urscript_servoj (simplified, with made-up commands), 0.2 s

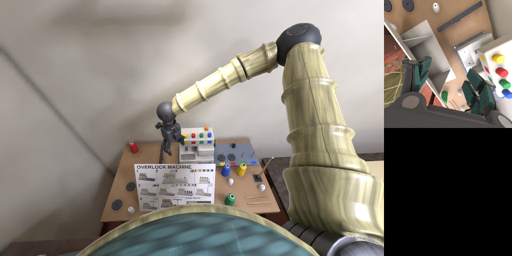R joints 113 26 54 118 101 61 -133, 595 -30 311, -5 -4 -100, 57 -82 0, 80. Torso joints 832. Base. Head -13 46. Camera 129 -19 922, 68 -16 -72, -22 -97 0
servoj([1.9680, 0.4621, 0.9450, 2.0627, 1.7545, 1.0715, -2.3272])
rq_move(74)
set_torso([0.832])
set_base([0.000, 0.000, 0.0000])
set_head([-0.2259, 0.8003])

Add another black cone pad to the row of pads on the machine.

servoj([1.9468, 0.3653, 0.9892, 2.0217, 1.7720, 1.0798, -2.3704])
